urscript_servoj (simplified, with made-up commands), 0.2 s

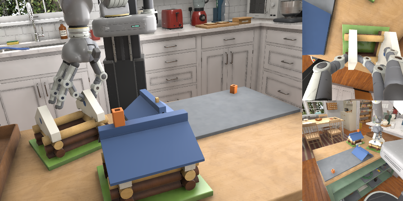R joints -34 51 -51 111 42 51 -9, 573 -64 149, 3 -4 -100, 60 -80 5, 18, tips 0 -22 175, 30 99 175, 0 19 177, -30 99 175. Torso joints 867. Base. Camera 1346 147 410, -93 -1 -36, 2 100 -7
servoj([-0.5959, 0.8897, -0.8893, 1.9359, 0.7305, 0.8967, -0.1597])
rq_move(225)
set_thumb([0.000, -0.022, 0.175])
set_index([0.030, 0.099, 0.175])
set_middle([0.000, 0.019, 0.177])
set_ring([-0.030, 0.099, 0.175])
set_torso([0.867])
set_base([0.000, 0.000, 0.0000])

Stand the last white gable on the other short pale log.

servoj([-0.5905, 0.8979, -0.8803, 1.9347, 0.7425, 0.8869, -0.1623])
rq_move(250)
set_thumb([0.000, 0.002, 0.163])
set_middle([0.000, -0.018, 0.157])
set_base([0.000, 0.000, 0.0005])
